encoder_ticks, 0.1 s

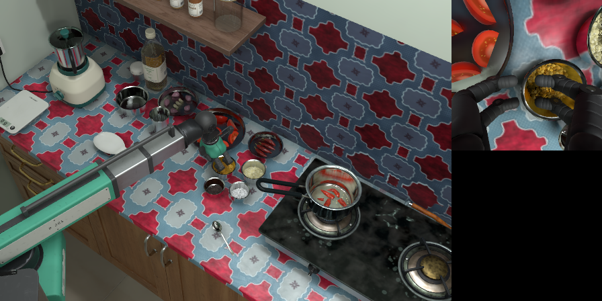R joints 61 108 108 0 -79 90, 414 -648 822, 9 -16 -98, -87 -49 0, 22, tips 18 -19 130, 18 19 130, -18 19 131, -18 -19 130. Torso joints 733. Camera -875 -470 2481, 62 -10 -78, -16 -99 0
2738,108,108,2048,1148,3075,22,18,-19,130,18,19,130,-18,19,131,-18,-19,130,733

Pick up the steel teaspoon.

2739,108,108,2048,1148,3075,12,18,-14,130,18,15,130,-18,15,131,-18,-14,130,733
